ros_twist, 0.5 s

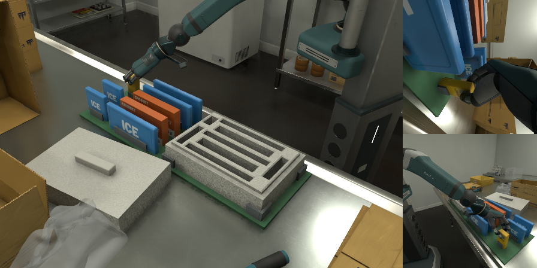R 366 739 90, 61 21 -76, -33 94 0, 19, tips 15 29 124, 21 62 125, 4 63 125. Base. Camera -771 1156 745, 68 -42 -60, -52 -86 2

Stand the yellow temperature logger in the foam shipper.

twist: {linear: {x: -0.006, y: -0.012, z: 0.171}, angular: {x: 0.00, y: 0.00, z: 0.00}}
gripper: {position: 0.004}
thumb: {thumb_x: 0.000, thumb_y: 0.000, thumb_z: 0.000}
index: {index_x: 0.000, index_y: 0.000, index_z: 0.000}
middle: {middle_x: 0.000, middle_y: 0.000, middle_z: 0.000}
cmd_vel: {linear: {x: 0.000, y: 0.000}, angular: {z: 0.000}}
